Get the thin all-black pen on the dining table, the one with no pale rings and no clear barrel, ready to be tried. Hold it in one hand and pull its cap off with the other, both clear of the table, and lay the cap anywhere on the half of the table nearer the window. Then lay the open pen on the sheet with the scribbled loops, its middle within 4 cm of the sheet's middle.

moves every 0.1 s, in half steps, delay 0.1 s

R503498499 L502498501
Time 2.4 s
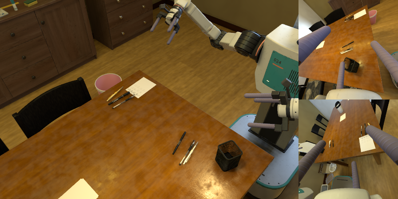C545 R506678547452536420412480543116e603726607 L582675413420540545557528577116e728642361

R505502487501502498500 L502502501498500499500
R506510468501508492460 L499506497495502496460
R506518443503512486460 L495512496489504494460
R510526423504516482460 L494516493488506491460
R511530412504520478460 L492518493486506491468
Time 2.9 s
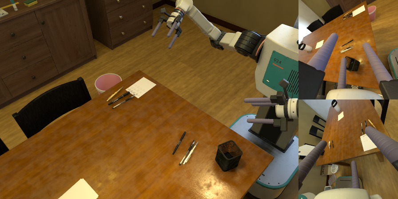C545 R507681538450541424414486549100e603726607 L581678412423545545560530574076e726640361

R512530406505520476460 L492520493485506490500
R512532404505520476473 L491520495483506489500
R512534404505522476500 L491520495483506489500
R512532404504522478500 L492520493485506490500
R515532403502520477500 L492520493485506488500
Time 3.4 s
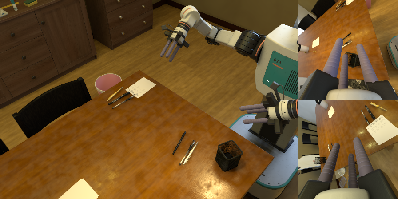C545 R509690514447555435423501564044e594719609 L578683411430558542567534566044e718632363

R513530407502520477500 L492518493485506488500
R513528415504520478500 L493516495485506490500e467480507
R512526421503518480500 L494516493486506493500
R513526424503516482500 L494516493488504493500
R513524426503516482500 L496514494488504491500
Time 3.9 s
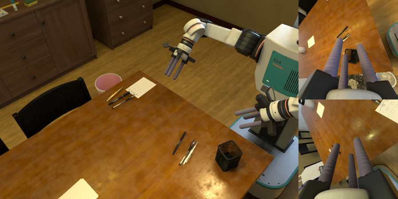C545 R512700486449569448440514578044e569700606 L575689408439571536575536556044e709626365

R512522428503516482500 L495514496486506491500
R513524426504516482500 L494514493486506493500
R513524426504516482500 L494514493488504493500
R513522426503516482500 L494514493488504491500
R513522426503516482500 L496514494488504491500
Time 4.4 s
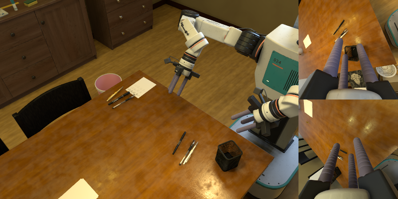C545 R515708465455580459456521588044e546679590 L573694407447579530580536548044e701620369

R511522425503516482500 L496514494488506491500
R514526422503516480500 L494514493486506493500
R516526418501516479500 L494516493486506493500
R515526414501518479500 L492516493486504491500e463490514
R514526411503518480500e471462389 L493518491485504490500e460490515
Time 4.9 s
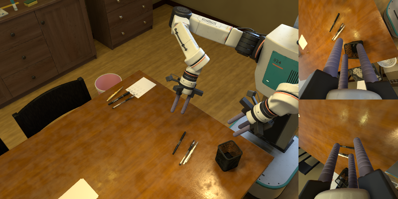C545 R517715445465588467474524593044e532662564 L570698405455586523585534540044e693616373

R513526413503518480500 L493516491485506490500
R514522422501516481500 L496512494486506491500
R513518437499512485500 L497510497489504494500
R508512456500510489500 L497506497493502497500
R505504476 L501502498496502499500
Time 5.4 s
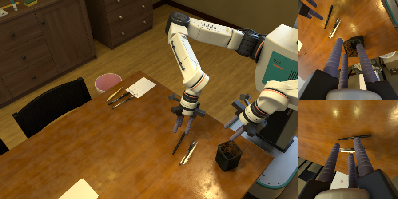C545 R521723422477594476495524597044e526656536 L568703403464592513590531531044e684613378

R505498493499500497500
hold
hold
hold
hold
hold
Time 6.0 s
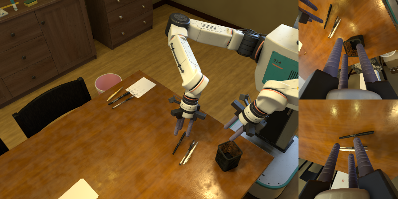C545 R521723420479595476497524597044e525656533 L568703403464593512590531530044e683612378

R501496503 L504498501
hold
hold
hold
R499510497506500496500
R496524494512500490500
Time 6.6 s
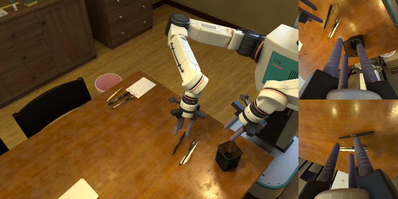C545 R521723420480595476497524597044e525656533 L568703403464593512590531530044e683612378

R493534491518500485500
R491540490522500481500
R494540493525500479500
R495534496525500479500
R496532494513500488500
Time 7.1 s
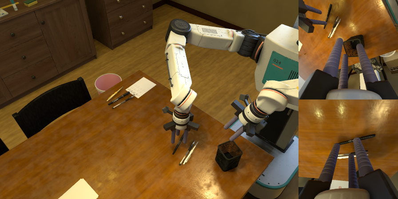C545 R519733418494600494499506600044e525658520 L568703403464593512590531530044e683612378

R494530493503500497500
R496524499
R500514500
R502506501
hold
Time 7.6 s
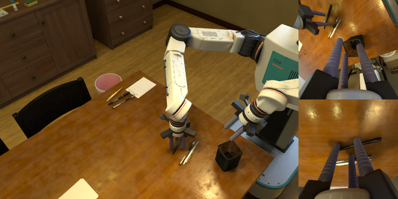C545 R517740417500600500499500600044e525660514 L568703403464593512590531530044e683612379

hold
R502498501
R502502501
R502506501
R502508501
R502508501
R502508501
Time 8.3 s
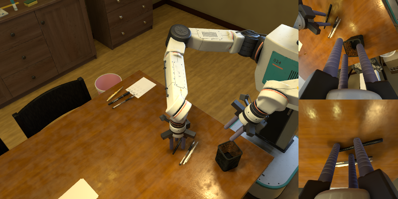C545 R517742417500600500499500600044e525661514 L568703403464593512590531530044e683612378

R502498501
hold
hold
hold
hold
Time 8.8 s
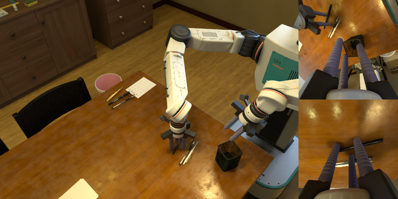C545 R517742417500600500499500600044e525661514 L568703403464593512590531530044e683612378

hold
R502502501
R502504501500500500468
R502506501
hold
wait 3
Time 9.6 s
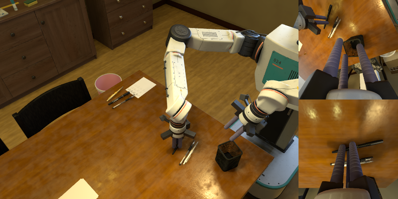C545 R517742417500600500499500600015e525661513 L568703403464593512590531530044e683612378

hold
R504506501500500500497
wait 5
R504490501
R506474500
R515450493
R528438487499500497500
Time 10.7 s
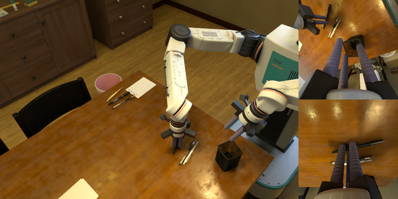C545 R517740416500600500499500600015e525660514 L568703403464593512590531530044e683612378

R534444483489506494500
R538458478479512488500 L499500502
R547454471474514484500 L489502511
R558446464474514484500 L477504521
R560444465476514485500 L462508533
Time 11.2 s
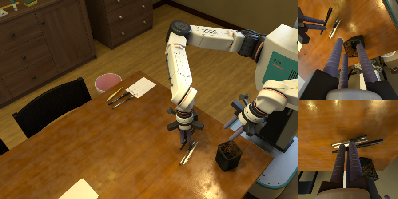C545 R527726411507599486507513599015e525658518 L567703404464593512590531530044e681612379

R556450470478512485500 L454510538e440504518
R543460477483508489500 L460508532e450506513
R530472483488506491500 L475504523e467506509
R519484490493504495500 L491500512
hold
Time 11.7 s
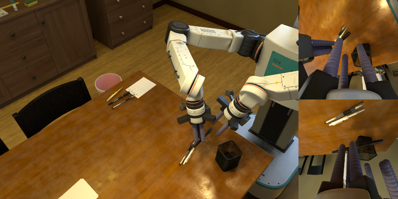C545 R540714403516593468520529594015e524660522 L556706412465593512590530530044e669612384

L503498499
hold
L500502500
L495518502
L490534505
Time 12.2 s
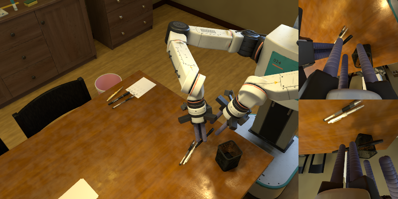C545 R541713403516593467520530593015e524661522 L556706412464593512590531530044e669612384

L487542506
L487538506
L492526505
L497514501e485514490
L500504500e492512488
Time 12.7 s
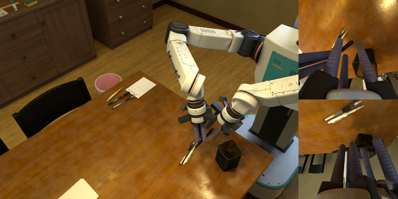C545 R541713403516593467520530593015e524661522 L552716414465593512590531530044e662614385

Le495506496
hold
L502498501500500500466
hold
hold
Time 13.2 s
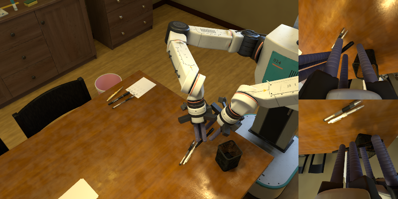C545 R541713403516593467520530593015e524660522 L552717414465593512590531530044e661615384

hold
hold
hold
hold
hold
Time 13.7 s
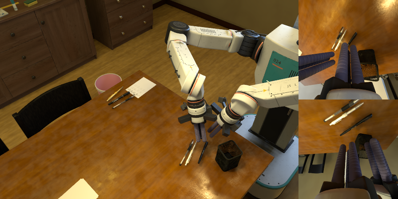C545 R541713403516593467520530593012e524660522 L552717414465593512590531530010e661615384

hold
hold
hold
hold
R479486528 L502506501500494496530
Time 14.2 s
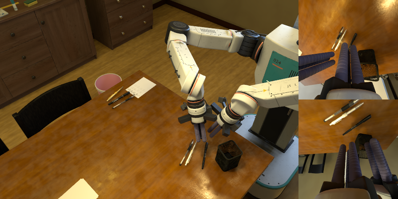C545 R541713403516593467520530593012e524660522 L552717414465593512590531530010e661615384

R457476557500500500533 L502514501499488491500
R448470570 L501520503499484487500
R449472568 L500524500498480482500
R450472565 L501528498498478482500
R451474563 L501530498497476480500
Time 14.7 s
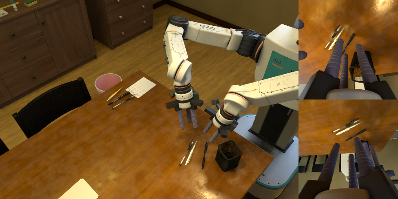C545 R528707418516593466520530593045e525660536 L551722414475596507588520543040e654615391

R457474559 L503528499497476480500
R461476552499500502500 L504526501497476480500
R470482540 L504522500499476480500
R479488528 L504520500499476480500e455516541
R491492514 L503528499497482484500
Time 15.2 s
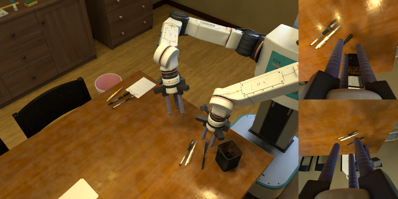C545 R517702433516593465520531593045e527660549 L552730414493600501578504562040e642617401

L500534500497488490500
L500534500500494496500
L500530500
L502522501
L504512501
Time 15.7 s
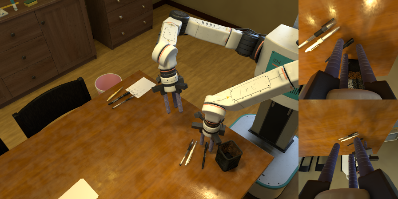C545 R516701433516593466520531593045e527660550 L551739413500600500573500568040e634621406

R502496501 L504504501
L503500499
hold
hold
hold
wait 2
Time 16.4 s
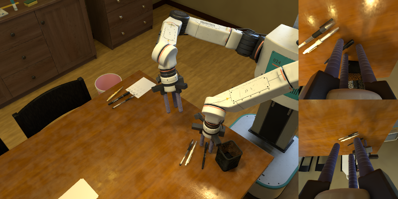C545 R516701434516593466520531593045e527660550 L551741414500600500573500568040e633622407

R504498500
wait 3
L502500501
L502504501
L502508501
L503508499
L503508499
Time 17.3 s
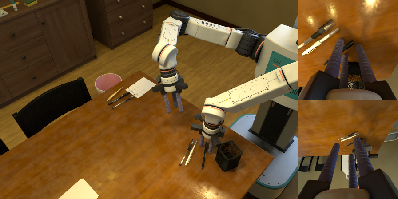C545 R516701434516593466520531593045e527660550 L551742414500600500573500568040e633623407

L504510500
L503498499
hold
hold
hold
